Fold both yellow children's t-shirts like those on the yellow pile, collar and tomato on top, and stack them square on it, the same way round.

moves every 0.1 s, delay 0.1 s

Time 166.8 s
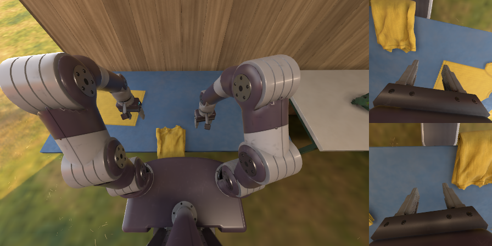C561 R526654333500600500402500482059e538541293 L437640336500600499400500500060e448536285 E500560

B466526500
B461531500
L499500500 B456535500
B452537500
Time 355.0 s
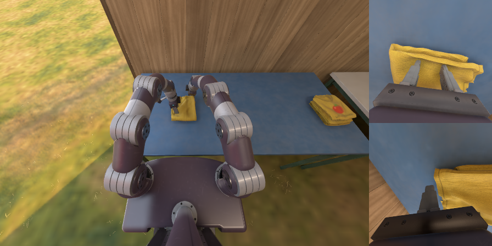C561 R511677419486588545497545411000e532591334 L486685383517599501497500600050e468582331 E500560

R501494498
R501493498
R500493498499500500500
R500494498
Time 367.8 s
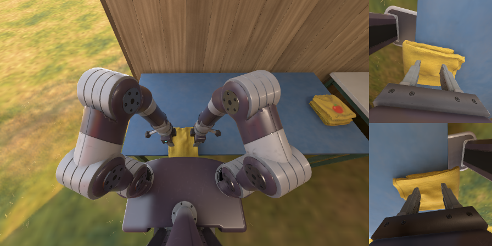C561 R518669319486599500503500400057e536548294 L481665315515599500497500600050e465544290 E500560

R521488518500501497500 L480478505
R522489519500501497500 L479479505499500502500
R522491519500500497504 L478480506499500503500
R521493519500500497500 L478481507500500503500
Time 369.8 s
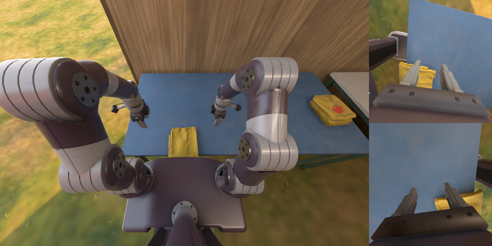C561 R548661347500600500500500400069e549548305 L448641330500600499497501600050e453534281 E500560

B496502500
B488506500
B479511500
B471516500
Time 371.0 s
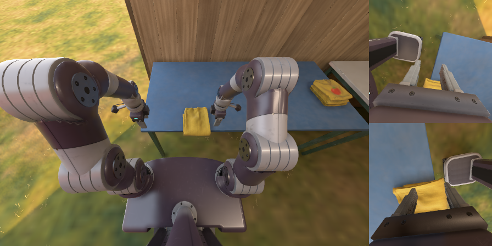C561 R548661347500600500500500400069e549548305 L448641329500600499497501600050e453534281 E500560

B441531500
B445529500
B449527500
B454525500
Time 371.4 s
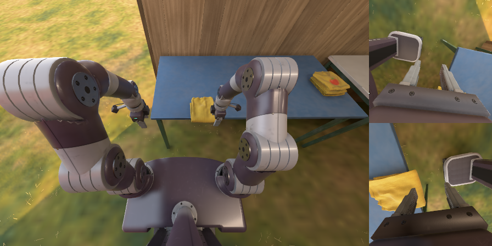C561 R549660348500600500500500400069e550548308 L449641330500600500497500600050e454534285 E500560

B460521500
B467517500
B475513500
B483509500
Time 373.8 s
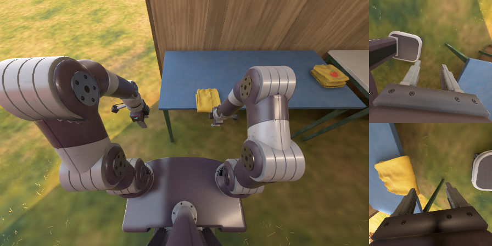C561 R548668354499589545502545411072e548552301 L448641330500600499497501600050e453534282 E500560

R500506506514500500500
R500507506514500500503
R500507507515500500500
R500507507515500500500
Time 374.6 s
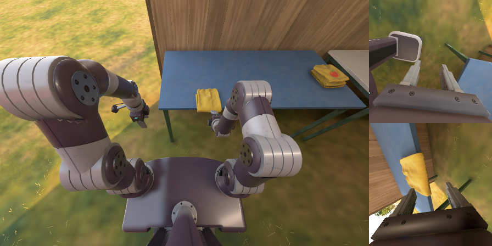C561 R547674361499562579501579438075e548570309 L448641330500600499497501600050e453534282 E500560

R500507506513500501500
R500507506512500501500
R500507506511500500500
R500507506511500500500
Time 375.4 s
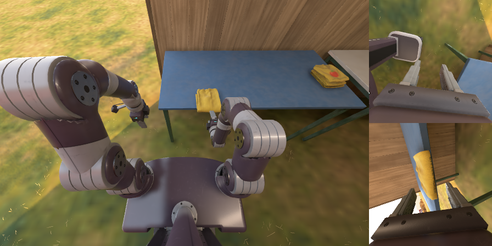C561 R547681367498531595500595469075e548595316 L448641330500600499497501600050e453534282 E500560

R500507506511500500500
R500506506510500500500
R500503503506500500500
hold
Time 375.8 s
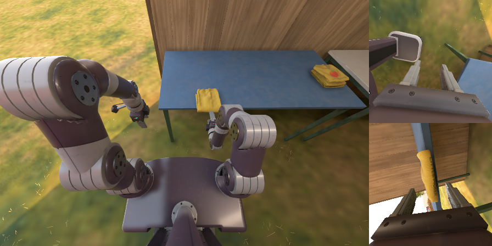C561 R547684370498518598500598482075e548605316 L448641329500600499497501600050e453534281 E500560

R500499498
hold
hold
hold
R500500501
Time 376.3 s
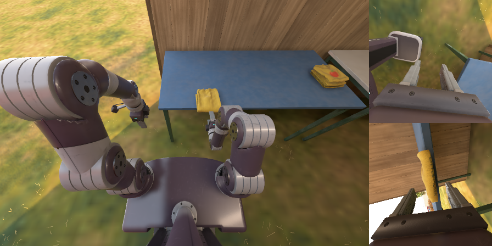C561 R547684370498518598500598482075e548605317 L448641330500600499497501600050e453534282 E500560

R501500503
R501500504
R500500504
R500500504
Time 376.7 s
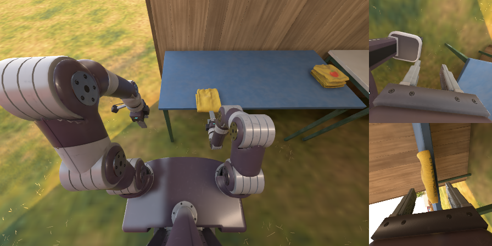C561 R547684371498518598500598482075e548606317 L448641330500600499497501600050e453534282 E500560

R500500505
R501500505501501500500
R500500505
R500500504500500500500
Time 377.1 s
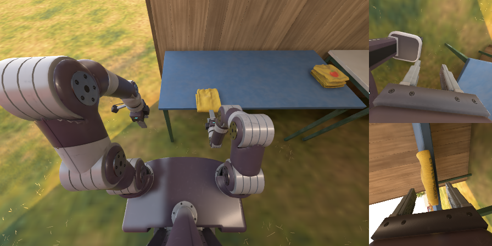C561 R548684374499517599500599483075e548606318 L448641330500600499497501600050e453534282 E500560

R500500504
R501500505
R501501505
R500500505
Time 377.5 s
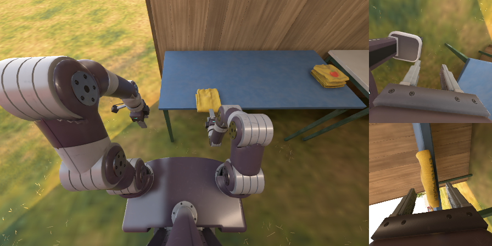C561 R548685376499517599500599483075e548607318 L448641329500600499497501600050e453534282 E500560

R500499505
R500500504500501500497
R500500504
R500500505500500500500
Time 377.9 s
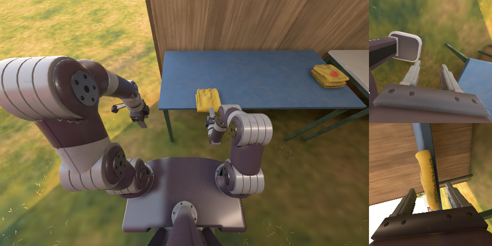C561 R548685378500517599500599483072e548607319 L448641329500600499497501600050e453534282 E500560

R500500505
R500499505500500500495
R500499505
R500500505
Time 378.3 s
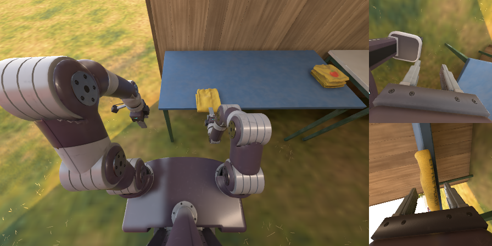C561 R548685381500517599500599483067e548607319 L448641329500600499497501600050e453534282 E500560

R500500505
R500499505500500500496
R500499504
R500500504
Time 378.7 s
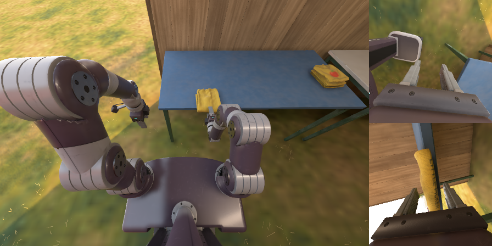C561 R548686384500517599500599483063e548607320 L448641329500600499497501600050e453534281 E500560

R500500505500500500497
R500499505
R500499505
R500499504
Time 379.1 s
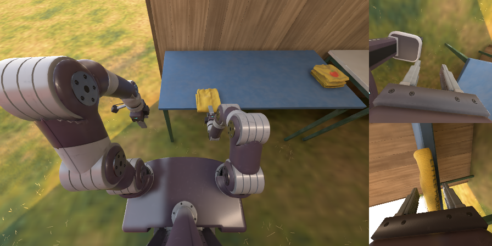C561 R548686386500517599500599483060e548608321 L448641329500600499497501600050e453534281 E500560

hold
hold
hold
R500499499500500500488
hold
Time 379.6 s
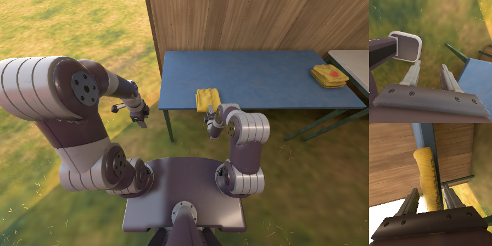C561 R548686387500517598500598483060e548608321 L448641329500600499497501600050e453534282 E500560

hold
hold
R500499499500500500488
hold
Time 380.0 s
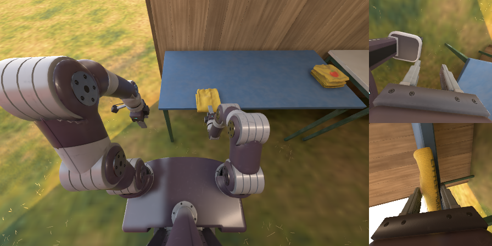C561 R548686387500517598500598483036e548608321 L448641329500600499497501600050e453534281 E500560

hold
hold
R500499499501500500490
R500499499501500500490
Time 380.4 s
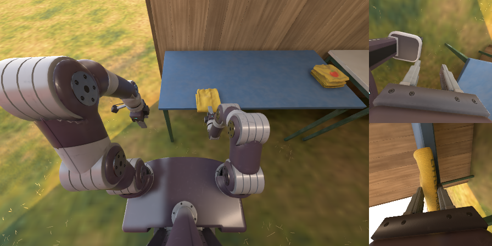C561 R548686387500517599500599483026e548608321 L448641329500600499497501600050e453534281 E500560

R500499499500500500497
hold
hold
hold
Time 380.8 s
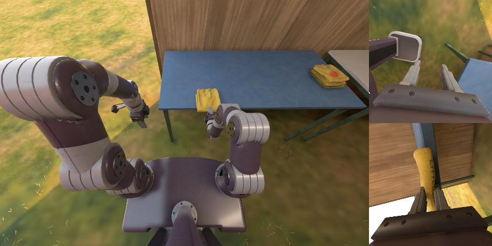C561 R548686387500517599500599483023e548608321 L448641329500600499497501600050e453534282 E500560

R500499500500500500490
hold
R500500499500500500497
hold
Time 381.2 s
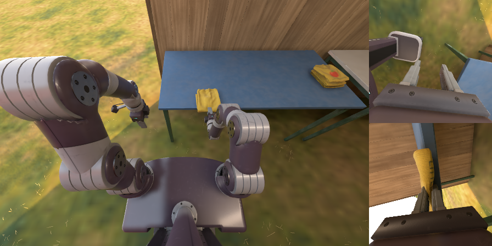C561 R548686387500517599500599483011e548608321 L448641329500600499497501600050e453534282 E500560

R500499499500500500494
R500499499500500500494
hold
hold
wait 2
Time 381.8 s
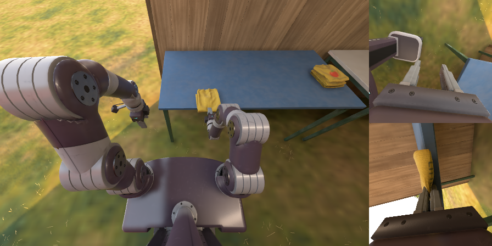C561 R548686387500517599500599483008e548608321 L448641329500600499497501600050e453534282 E500560

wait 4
R500495500496499500500
R500490500492499500500
R500488499491500500500
R500487499492500500500
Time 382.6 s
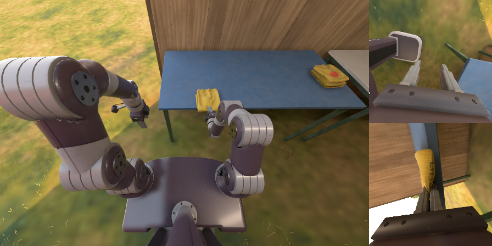C561 R547683387499526597500597474008e548600320 L448641329500600499497501600050e453534281 E500560

R500486500492500500500
R500486500492500500500
R500487500492500500500
R500487500492500500500
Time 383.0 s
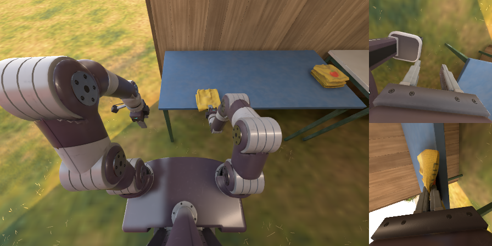C561 R547677387499537593500593463008e548588319 L448641329500600499497501600050e453534282 E500560

R500485501492500500500
R500483501491500500500
R500483501491500500500
R500483501491500500500
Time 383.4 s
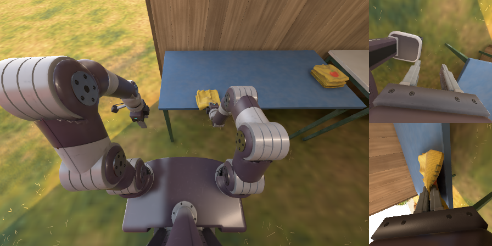C561 R547671388499549587500587451008e548577316 L448641329500600499497501600050e453534282 E500560

R500483501491500500500
R500483501491500500500
R500483501490500500500
R500483501490500500500
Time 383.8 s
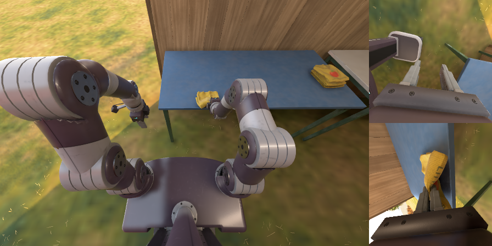C561 R547664388499561580500580439007e548567312 L448641329500600499497501600050e453534282 E500560

R500483501491500500500
R500483501491499500500
R500484499490499500500
R500485499490500500500
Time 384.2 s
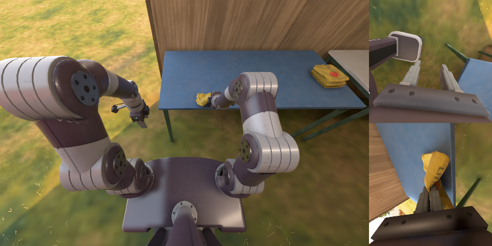C561 R548656389499572569501569428007e549559308 L448641329500600499497501600050e453534282 E500560

R500486498491500500500
R500486498491500500500
R500487499492500500500e500488501 Le500500499
R499489500494500500500e499484509 Le500502500
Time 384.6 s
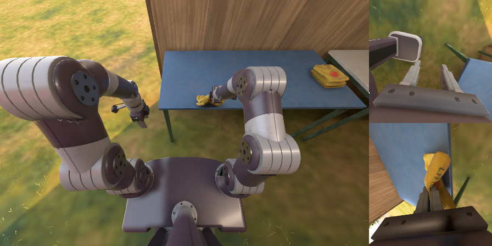C561 R548651389499580560501560420007e548554307 L448641330500600500497500600050e453534281 E500560

R500490499494500500500
R501490500494500500500
R500492498495500500500
R499493497495500500500
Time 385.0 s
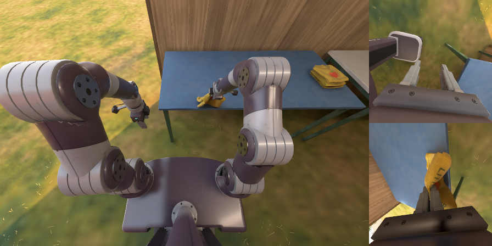C561 R548648388500585553501553415007e548550309 L448641329500600499497501600050e453535281 E500560

R499491498494500500500
R500489498493500500500
R500486498492500500500
R500484495492500500500
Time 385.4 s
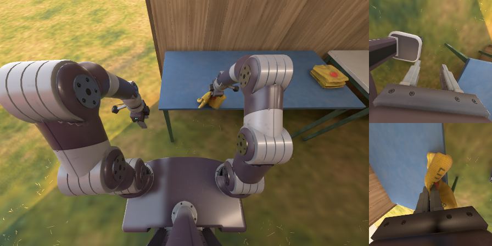C561 R547643388500590543501543410007e548548308 L448641329500600499497501600050e453535281 E500560

R500483493493499500500
R500483492494499500500
R500484492494500500500
R500484492494500500500
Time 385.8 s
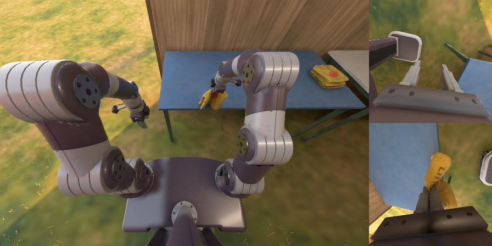C561 R547637385500593536502536407007e548546306 L448641329500600499497501600050e453535281 E500560

R500484492494500500500
R501483492494500500500
R500484491494500500500
R500486488495500500500
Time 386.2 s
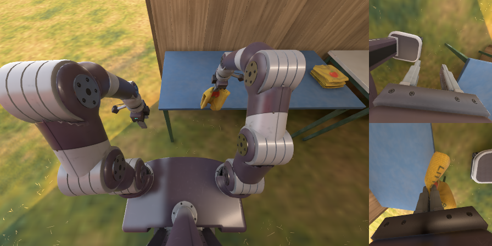C561 R548630382500596528502528404007e548543304 L448641329500600499497501600050e453535281 E500560

R500490484496500500500
R500490483497500500500
R500490483497500500500
R500490483496500500500
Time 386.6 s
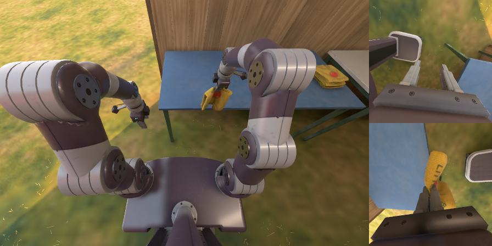C561 R548626374500597523502523403007e548540299 L448641329500600499497501600050e453535281 E500560

R501490483496500500500
R501490483496500500500
R500490483496500500500
R500490483496500500500
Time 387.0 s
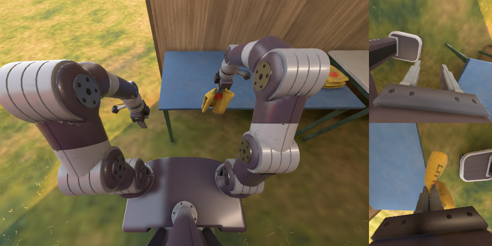C561 R548622368500598518501518402007e548538294 L448641329500600499497501600050e453535281 E500560

R500491484497500500500
R500494491498500500500
hold
R500499499
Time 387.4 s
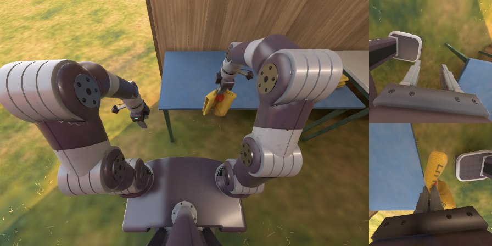C561 R548620364500599516501516401007e549536292 L448641330500600499497501600050e453535282 E500560

hold
hold
hold
hold
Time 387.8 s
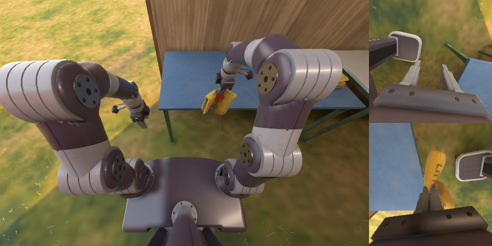C561 R548620364500599516501516401007e549536292 L448641330500600499497501600050e453535281 E500560

hold
hold
hold
hold
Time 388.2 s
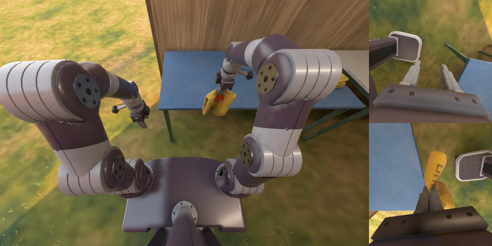C561 R548620364500599515501515401007e549536292 L448641330500600499497501600050e453535281 E500560

hold
hold
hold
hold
